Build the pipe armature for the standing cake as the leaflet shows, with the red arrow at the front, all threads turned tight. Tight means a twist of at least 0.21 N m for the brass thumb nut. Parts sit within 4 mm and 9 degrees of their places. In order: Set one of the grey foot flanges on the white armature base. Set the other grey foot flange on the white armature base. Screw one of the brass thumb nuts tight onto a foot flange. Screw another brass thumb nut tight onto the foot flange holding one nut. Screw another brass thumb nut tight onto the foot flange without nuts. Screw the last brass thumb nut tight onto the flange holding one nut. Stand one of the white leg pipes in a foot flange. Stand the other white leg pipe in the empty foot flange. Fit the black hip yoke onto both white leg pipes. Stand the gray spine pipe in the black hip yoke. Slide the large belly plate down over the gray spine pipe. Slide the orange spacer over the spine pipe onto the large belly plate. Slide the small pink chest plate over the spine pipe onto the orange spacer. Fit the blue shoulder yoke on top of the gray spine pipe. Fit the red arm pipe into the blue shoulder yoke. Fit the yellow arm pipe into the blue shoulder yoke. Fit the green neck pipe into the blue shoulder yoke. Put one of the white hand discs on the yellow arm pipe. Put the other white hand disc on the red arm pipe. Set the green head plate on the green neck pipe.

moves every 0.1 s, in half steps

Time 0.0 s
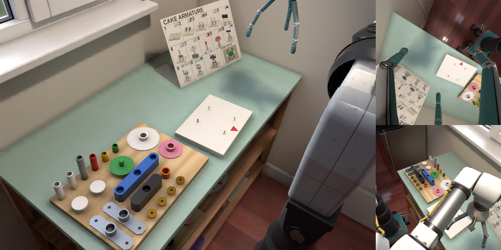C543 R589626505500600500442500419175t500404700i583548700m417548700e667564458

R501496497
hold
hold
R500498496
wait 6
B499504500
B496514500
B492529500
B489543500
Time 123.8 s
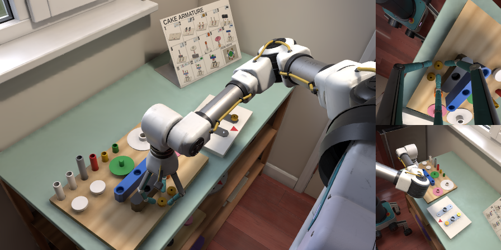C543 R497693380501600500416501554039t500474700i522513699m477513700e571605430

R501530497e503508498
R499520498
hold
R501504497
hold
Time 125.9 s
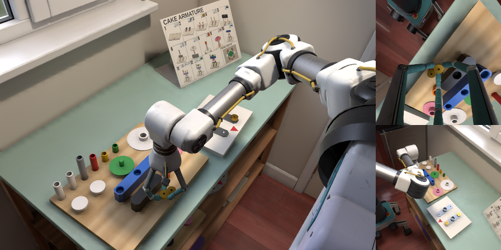C543 R498692382500600500410500544023t500483699i516509699m483510699e573603432

R559448573500406500500t500508498i487495496m513493496
R562460578500400500500t500509497i486494495m514492495e593434519
R562468578500396500500t500510497i486493495m515492495
R559474577500396500500
R558478575500394500500t500509498
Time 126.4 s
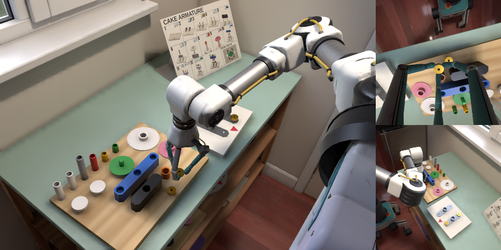C543 R509685397500600500402500481023t500484699i515509699m483510699e590591435

R558482575502394499500i485493495
R557484574502394499500
R556488572502394499500
R556490572502396499500
R556492572500396500500
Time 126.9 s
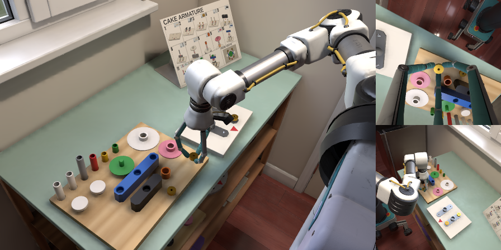C543 R521682414500600500442500418023t500484699i515509699m483510699e605585434

R556492572500394500500
R556494572500394500500e568472483
R557496574502394499500
R558498575502394499500
R558500575502394499500
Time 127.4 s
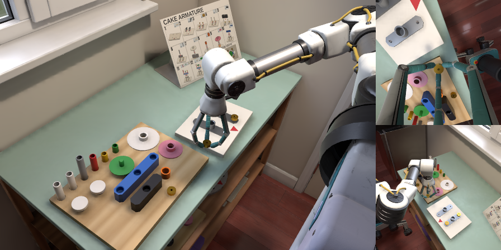C543 R531682427500600500501500400023t500484699i515509699m483510699e618580431

R560504579500394500500
R561506581500394500500
R564512583500398500500
R563516581500402500500
R556522572502416499500
